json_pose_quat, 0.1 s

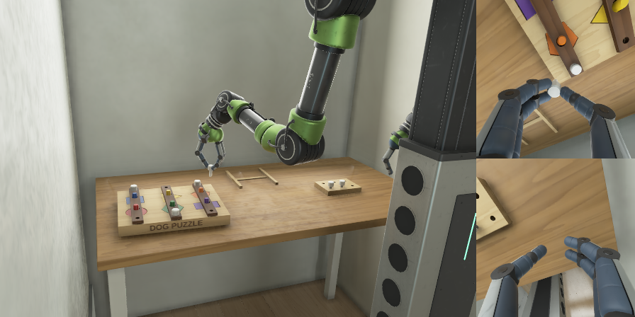R 374 -276 103, 0 0 -100, -29 -96 0, 27, tips 0 -22 145, 12 21 146, -12 22 146. L 531 396 121, 0 -1 -100, 59 81 -1, 11, tips 0 15 144, 12 -14 146, -12 -13 146. Base. Camera -714 706 563, 90 -30 -31, -30 -95 4
{"right": {"position": [0.374, -0.276, 0.103], "rotation": [0.002, -0.989, 0.145, -0.002], "gripper": 0.027, "thumb": [0.000, -0.022, 0.145], "index": [0.012, 0.021, 0.146], "middle": [-0.012, 0.022, 0.146]}, "left": {"position": [0.531, 0.396, 0.121], "rotation": [0.001, 0.309, 0.951, -0.005], "gripper": 0.011, "thumb": [0.000, 0.015, 0.144], "index": [0.012, -0.014, 0.146], "middle": [-0.012, -0.013, 0.146]}, "base": [0.000, 0.000, 0.000]}

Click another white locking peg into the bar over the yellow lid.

{"right": {"index": [0.012, 0.022, 0.146]}, "left": {"position": [0.534, 0.468, 0.119], "rotation": [0.002, 0.308, 0.951, 0.000], "gripper": 0.000, "thumb": [0.000, 0.000, 0.138], "index": [0.012, -0.001, 0.141], "middle": [-0.012, -0.001, 0.141]}}
